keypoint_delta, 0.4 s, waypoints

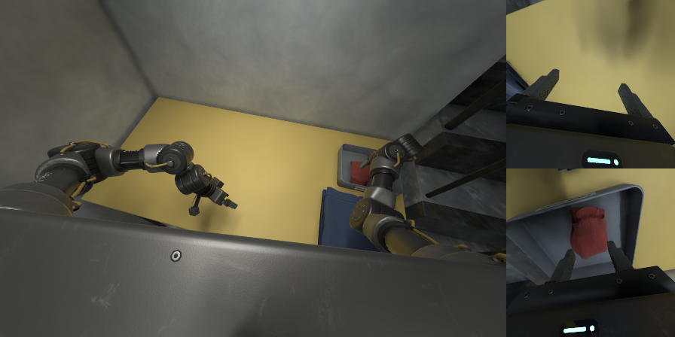R 525 707 401, 5 98 18, -97 0 26, 60. L -116 679 251, 30 95 9, -76 18 63, 110. Base. Camera 1622, 0 87 49, 100 0 0

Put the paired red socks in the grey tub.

R470457471555493516459493541 L500500500
